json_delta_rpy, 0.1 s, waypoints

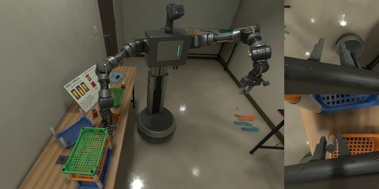R 590 -557 68, 21 -3 -98, -15 -99 0, 26. L 579 411 335, 0 1 -100, -13 -99 -1, 36. Base. Camera 1181 -435 943, -75 15 -65, 18 98 1

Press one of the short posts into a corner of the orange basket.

{"right": {"position": {"x": 0.0, "y": 0.7, "z": 0.3}, "rotation": {"roll": 0.4, "pitch": 0.1, "yaw": 0.0}, "grip": 0.33}, "left": {"position": {"x": -1.3, "y": 1.3, "z": 0.5}, "rotation": {"roll": -0.5, "pitch": -0.3, "yaw": 0.0}}, "base": {"forward": -0.1, "left": 0.0, "turn_left": 0.0}}
